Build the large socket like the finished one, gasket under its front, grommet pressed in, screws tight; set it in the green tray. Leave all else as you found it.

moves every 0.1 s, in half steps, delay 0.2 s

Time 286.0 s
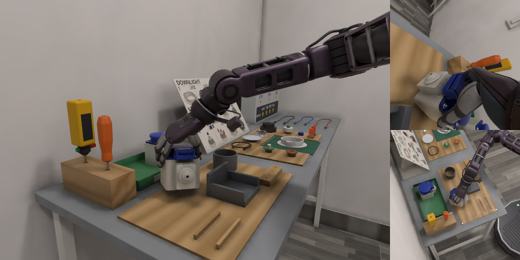C513 R491549388489592537407503465080t512491603i518586605m503581606r489580603l477580590e580488385

R502504494520486508500
R500500496511492504500i499484503m501486499r501493500l500501500
R499498497
hold
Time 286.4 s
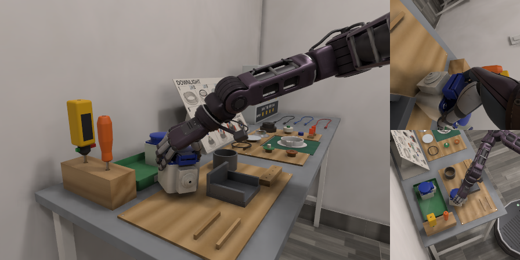C513 R490550389479584549411504455080t512491603i518586605m503581606r490580603l477580590e582488384

hold
hold
R500488500501494498500
R499480504501490496500
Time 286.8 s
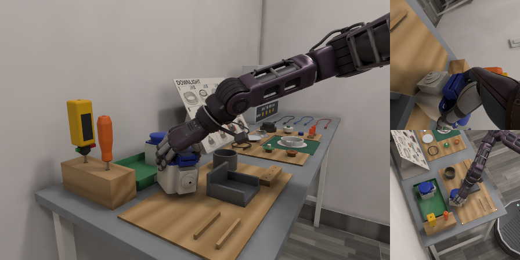C513 R490550389478584550411504454080t512491604i517586605m504581606r490580602l477580590e582488384

R498472506501488496500
R496472505500486496500
R496474505500486496500
R498476506501488496500
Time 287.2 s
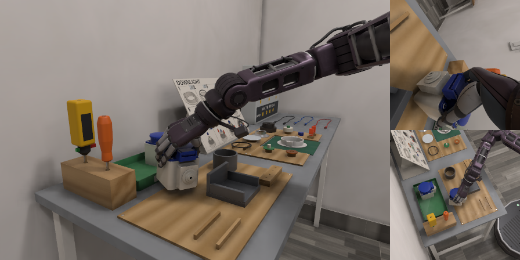C513 R490547390477584548414506449080t512491604i517586605m504581606r490580602l477580590e582487384

R499482502
hold
hold
R499498497500500500500
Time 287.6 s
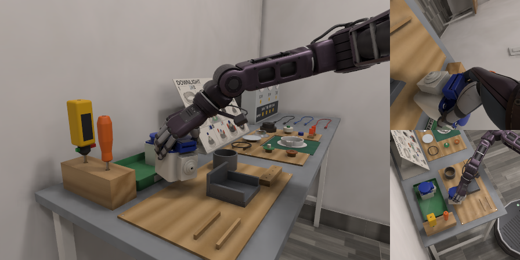C513 R489543391475585547418508443079t512492604i517586605m504581606r490580602l477580590e582486384

hold
hold
R501498496
hold
Rt500541500i500485503r500492501
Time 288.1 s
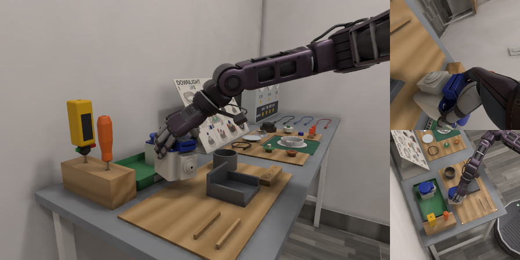C513 R489543391475585547418508443079t512492604i517586605m504581606r490580602l477580590e582486384

hold
hold
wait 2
R480498512500496500500
R460498525502494501500
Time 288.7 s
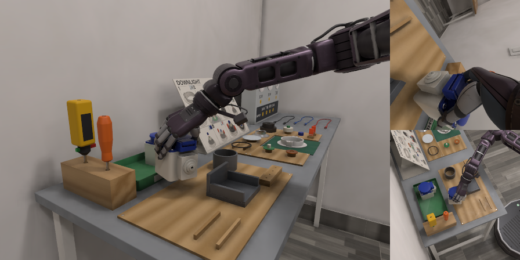C513 R489543391475585547418508443079t512492604i517586605m504581606r490580603l477580590e582486384

R447498531502494501500
R447496531504494501500
R449496531504494501500e451522500
R451496532504494501500e449522497
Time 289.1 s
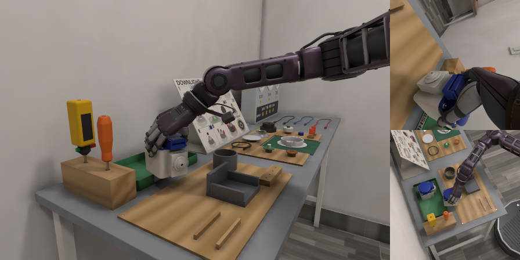C513 R480543397473584547421508440079t512492604i517586605m504581606r490580603l477580590e574492385

R451494532504494501500e446522496
R451496530502494501500
R449496531504494501500
R449498531504494501500
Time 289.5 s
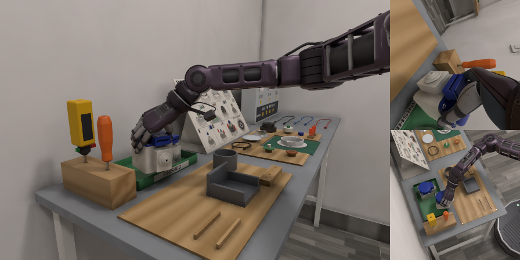C513 R470543404471583547423509436079t512492604i517586605m504581606r490580603l477579590e563497384

R455500527504494501500
R463502524502494501500
R468506522502494501500
R471506519502494501500
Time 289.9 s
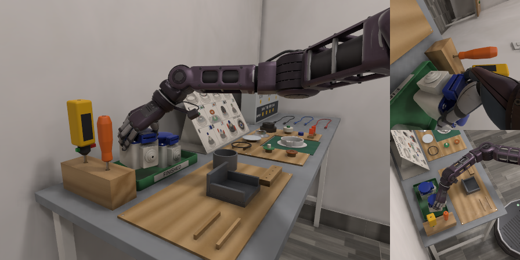C513 R461544410468583546426509433079t512492604i517586605m504581606r490580603l477579590e551500381

R481504510
Rt500540500i501486503m499485500r500493501
hold
hold
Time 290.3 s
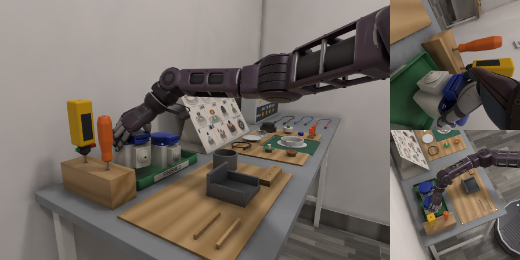C513 R456545413467582546428510431079t512492604i517586605m504581606r490580603l477579590e544501379

hold
hold
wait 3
R503508497t500544500i500482503m500482498r500494500l500497501
R503518497
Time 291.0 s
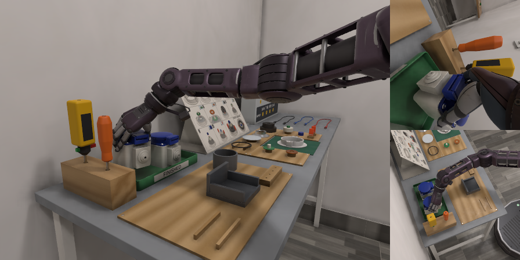C513 R456545413467582546428510431079t512492604i518586605m503581606r490580603l477579590e544502379

R501526496
R501524496t499545500m500482498r500494500l500498501
R501518496
R501510496
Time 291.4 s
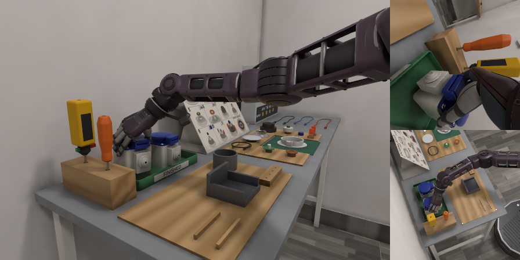C513 R457550413467582546428510431078t513492604i517584606m503581606r490580603l477577591e543504378

R501506496r501493500
R501506496
hold
hold
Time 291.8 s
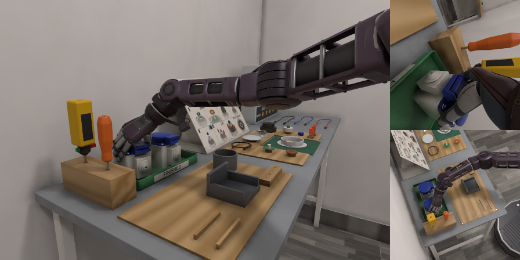C513 R457553413467582546428510431078t512492604i517584606m504581606r490579603l477577591e543505377

R501500498t499533502i500489502m500486499r500494501l501500500
Rt500511502i500496501m500495500r500498500l501500500
Rt501499500i500501500m500501500r500501500l500501500
Rt501497498i500503499m500503500r500503500l500503499
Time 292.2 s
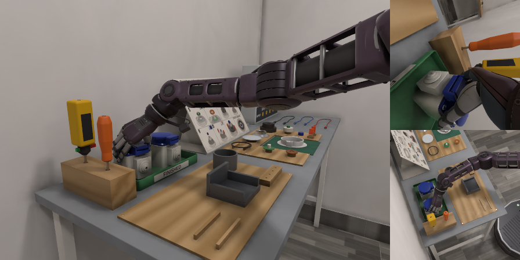C513 R456553413467582546428510431079t511491603i517583606m504581606r489580603l477577591e543505377

Rt501495497i500504498m500505500r500504500l499505498
R503498497t500494496i500509496m500512497r500514497l499515492
Rt501493496i500511494l500513493
Rt501498499i500509495
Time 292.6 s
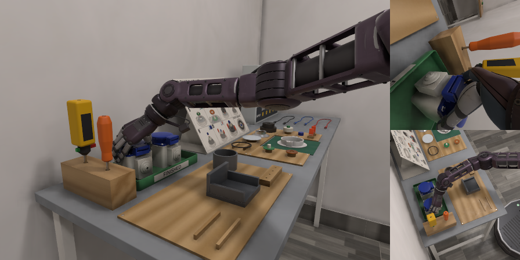C513 R456553413467582546428510431081t512485600i517587605m504587606r489586602l476584588e543505377

Rt501502501i500504497
Rt502503502i500502499m500501499l500501499
hold
hold
